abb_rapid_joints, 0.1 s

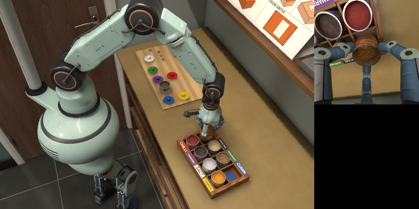R joints 62 42 101 6 35 -83, 234 -456 100, -1 0 -100, 96 28 0, 48, tips 0 -32 146, 27 16 146, -28 16 146. Torso joints 322. Base. Camera -447 -759 1090, 51 42 -75, 60 -80 -4
MoveAbsJ [62.1,42.0,101.2,5.5,35.3,-82.6], vmax, fine, tool0;
g_MoveTo 48.0;
Set_thumb [0.0,-32.1,145.9];
Set_index [27.5,15.9,146.0];
Set_middle [-27.7,16.3,145.6];
Set_torso [321.7];
Set_base [0.0,0.0,0.0];

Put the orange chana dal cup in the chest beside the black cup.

MoveAbsJ [62.0,42.5,101.4,5.6,34.6,-82.6], vmax, fine, tool0;
g_MoveTo 33.1;
Set_thumb [0.0,-16.9,140.4];
Set_index [7.9,4.0,137.2];
Set_middle [-9.0,5.1,137.6];
Set_base [0.1,0.0,0.0];
